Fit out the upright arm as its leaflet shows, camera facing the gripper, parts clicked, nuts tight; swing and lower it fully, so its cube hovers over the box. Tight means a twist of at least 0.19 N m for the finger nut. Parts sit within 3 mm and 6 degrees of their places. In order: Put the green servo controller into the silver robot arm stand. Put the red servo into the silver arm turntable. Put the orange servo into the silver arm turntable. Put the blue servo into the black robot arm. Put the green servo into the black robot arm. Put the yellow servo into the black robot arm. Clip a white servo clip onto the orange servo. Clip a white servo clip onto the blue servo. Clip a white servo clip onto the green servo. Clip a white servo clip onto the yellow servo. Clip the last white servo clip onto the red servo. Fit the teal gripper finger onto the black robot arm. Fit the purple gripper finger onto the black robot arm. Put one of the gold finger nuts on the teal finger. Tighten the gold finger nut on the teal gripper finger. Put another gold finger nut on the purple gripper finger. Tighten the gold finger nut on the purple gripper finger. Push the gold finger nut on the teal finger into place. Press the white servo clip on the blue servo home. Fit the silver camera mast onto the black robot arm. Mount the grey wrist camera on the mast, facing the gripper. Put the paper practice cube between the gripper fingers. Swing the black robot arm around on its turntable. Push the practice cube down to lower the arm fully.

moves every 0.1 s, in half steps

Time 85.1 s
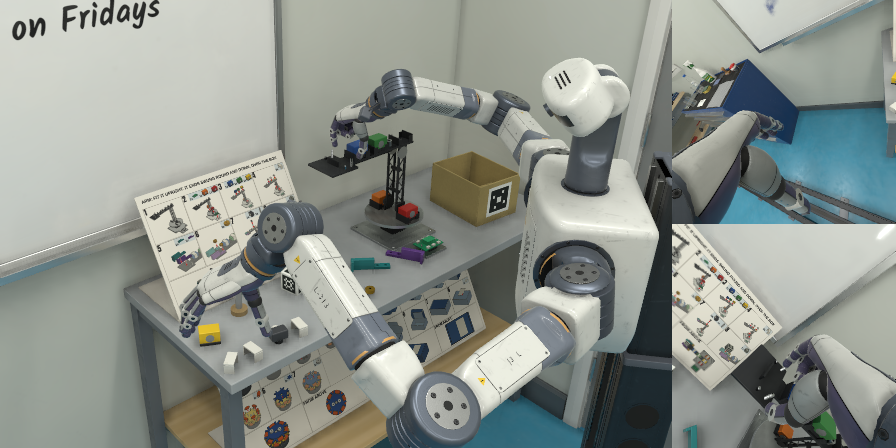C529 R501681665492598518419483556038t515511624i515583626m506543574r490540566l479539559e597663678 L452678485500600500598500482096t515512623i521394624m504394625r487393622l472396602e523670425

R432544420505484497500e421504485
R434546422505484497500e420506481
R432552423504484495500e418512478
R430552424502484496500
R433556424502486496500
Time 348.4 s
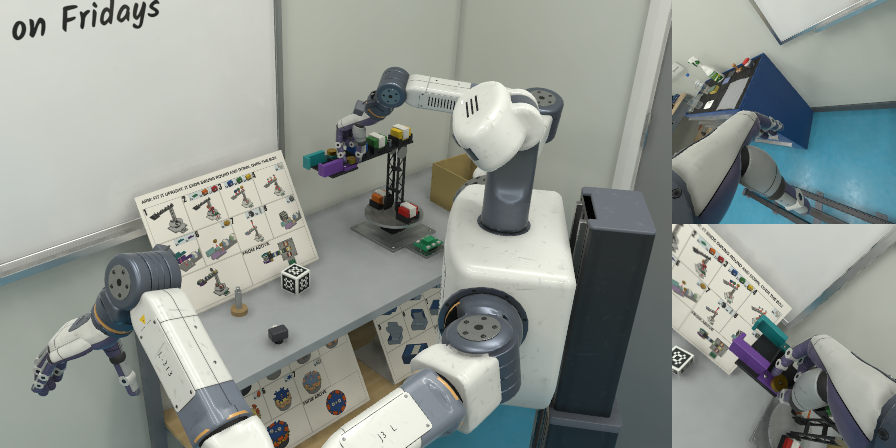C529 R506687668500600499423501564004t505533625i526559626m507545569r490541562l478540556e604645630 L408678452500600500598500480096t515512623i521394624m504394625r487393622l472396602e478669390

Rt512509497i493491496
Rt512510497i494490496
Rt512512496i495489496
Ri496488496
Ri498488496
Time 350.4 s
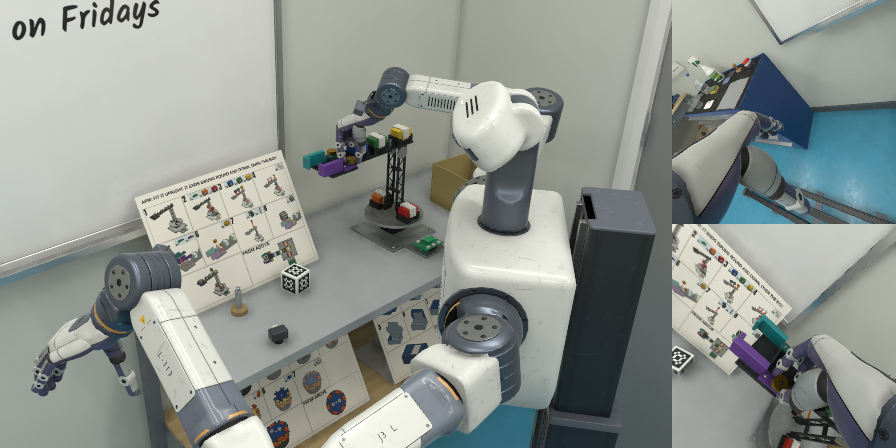C529 R506687668500600499423501564005t505532625i524560626m507545569r490541562l478540556e604645630 L408678452500600500598500480096t515512623i521394624m504394625r487393622l472396602e478669390

Rt513510497i494490496
Ri495489496
Rt511512496i496489496
Rt509513496i497488496
Rt504499499i497501499
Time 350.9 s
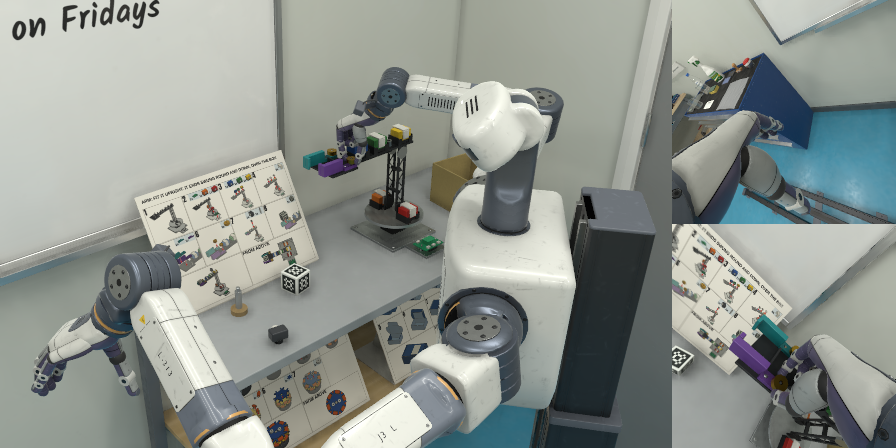C529 R506687668500600499423501564010t515529625i516563626m507545569r490541562l478540556e604645630 L408678452500600500598500480096t515512623i521394624m504394625r487393622l472396602e478669390

Rt502496500i499504500
Rt500496500i500505500
Rt496497500i504503500
Rt490500500i510500500
Rt486505500i514495500
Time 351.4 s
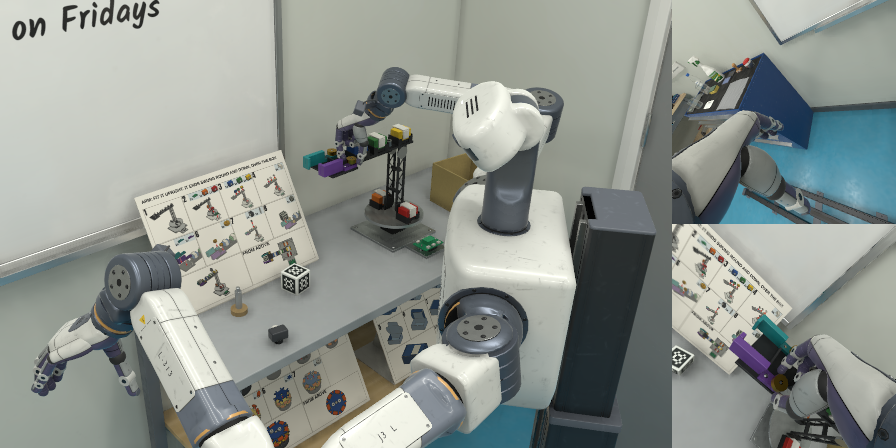C529 R506687668500600499423501564016t510525625i522567626m507545569r490541562l478540556e604645630 L408678452500600500598500480096t515512623i521394624m504394625r487393622l472396602e478669390

Rt487507500i512493500
Rt494509499i505492499
Rt503511499i497490498
Rt509513499i493487497
Rt512508500
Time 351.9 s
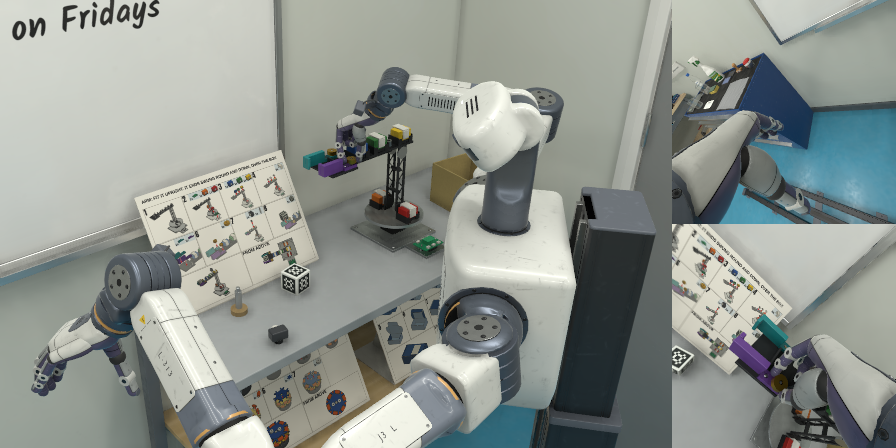C529 R506687668500600499423501564002t503535625i528558626m507545569r490541562l478540556e604645630 L408678452500600500598500480096t515512623i521394624m504394625r487393622l472396602e478669390

Ri495491497
Rt511508498i495491496
Rt511508498i494491496
Rt512509497i494491496
Rt512510497i494490496
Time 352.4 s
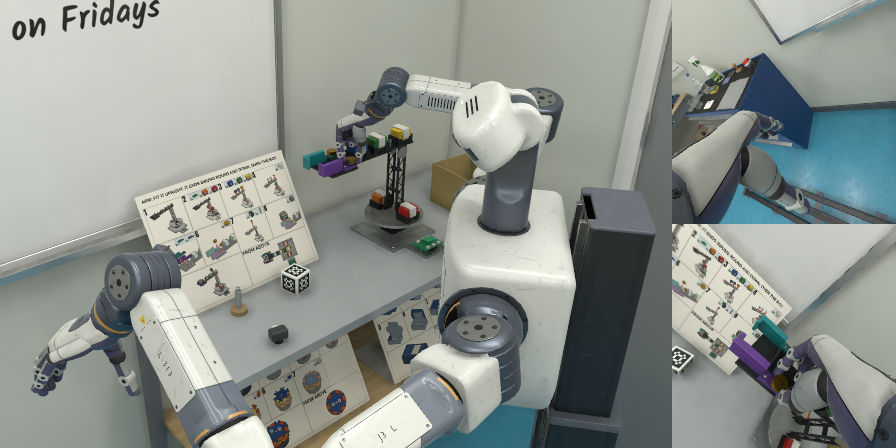C529 R506687668500600499423501564006t507531625i523560626m507545569r490541562l478540556e604645630 L408678452500600500598500480096t515512623i521394624m504394625r487393622l472396602e478669390

Rt512511497i494490496
Rt511512496
Rt510513496i497488496
Rt504500500i497500500
Rt502497500i498503500
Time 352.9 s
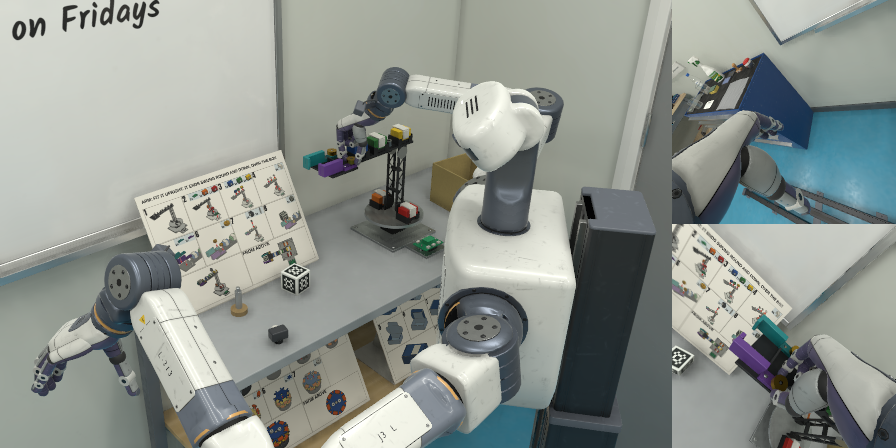C529 R506687668500600499423501564011t515529625i516564626m507545569r490541562l478540556e604645630 L408678452500600500598500480096t515512623i521394624m504394625r487393622l472396602e478669390

Rt501495500i499505500
Rt499497499i502503499
Rt492499500i507501500
Rt487503500i512497500
Rt486506500i513494500
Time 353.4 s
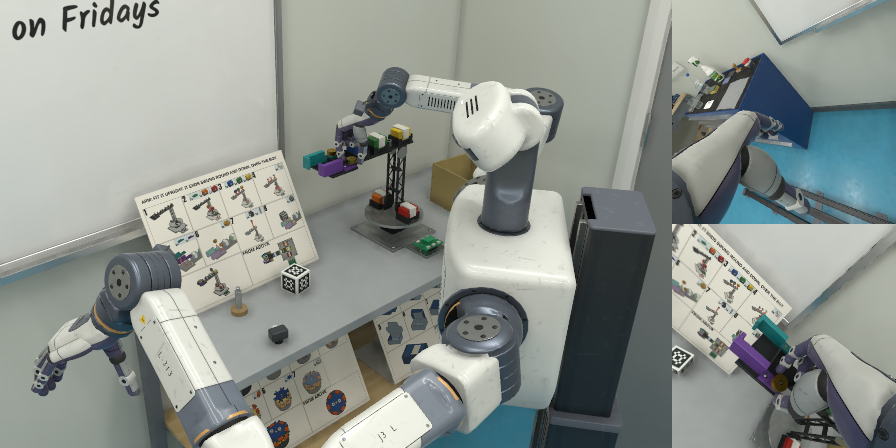C529 R506687668500600499423501564014t506526625i525566626m507545569r490541562l478540556e604645630 L408678452500600500598500480096t515512623i521394624m504394625r487393622l472396602e478669390

Rt492508500i509493500
Rt500510499i501491498
Rt508513499i495488497
Rt510513498i493487496
Rt510508499i494491497
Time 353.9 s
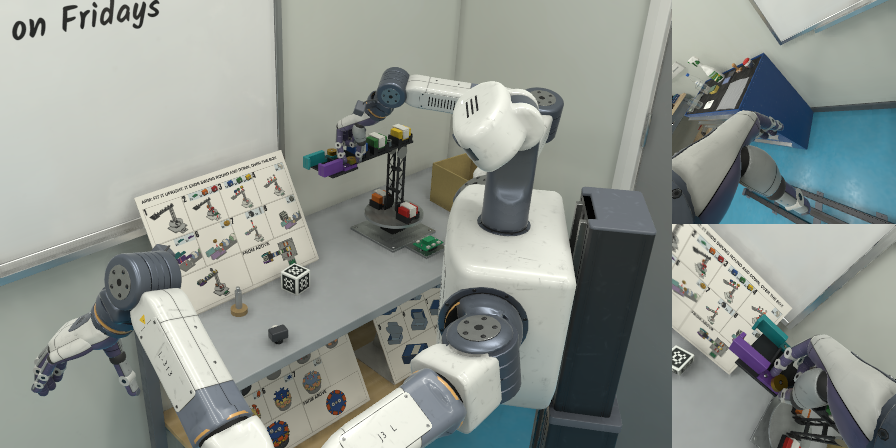C529 R506687668500600499423501564001t503535625i528557625m507545569r490541562l478540556e604645630 L408678452500600500598500480096t515512623i521394624m504394625r487393622l472396602e478669390

Rt510507499
Rt511507498i494491496
Rt511508498
Rt512509497i494491496
Rt512511497i494490496
